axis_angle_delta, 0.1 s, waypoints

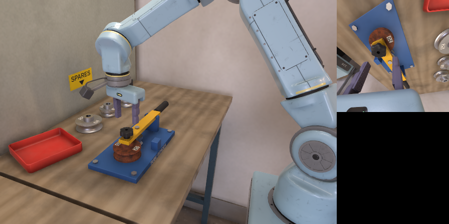R 566 -16 135, 0 0 -100, 97 -24 0, 53. Base. Camera 227 547 446, 30 -86 -42, -94 -34 4

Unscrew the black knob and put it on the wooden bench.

position: -0.3 -0.4 -0.3; rotation: 0.00 0.00 -1.00 11.7
base: 0.0 0.0 0.0
